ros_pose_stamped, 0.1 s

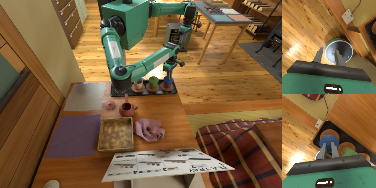R 514 -179 110, 14 -2 -99, -18 -98 0, 16. L 468 160 219, -1 0 -100, -26 -97 0, 40. Base. Camera 672 -885 725, -31 57 -76, 86 50 2
right_pose: {position: {x: 0.5141, y: -0.1792, z: 0.1096}, orientation: {x: 0.994, y: -0.088, z: 0.069, w: 0.005}}
right_gripper: {position: 0.0161}
left_pose: {position: {x: 0.4680, y: 0.1601, z: 0.2193}, orientation: {x: -0.991, y: 0.131, z: 0.003, w: 0.000}}
left_gripper: {position: 0.0403}
base: {forward: 0.0000, left: 0.0000, turn_left: 0.000}

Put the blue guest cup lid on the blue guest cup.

right_pose: {position: {x: 0.5137, y: -0.1796, z: 0.1097}, orientation: {x: 0.994, y: -0.088, z: 0.069, w: 0.005}}
right_gripper: {position: 0.0402}
left_pose: {position: {x: 0.4681, y: 0.1603, z: 0.2193}, orientation: {x: -0.991, y: 0.131, z: 0.003, w: 0.000}}
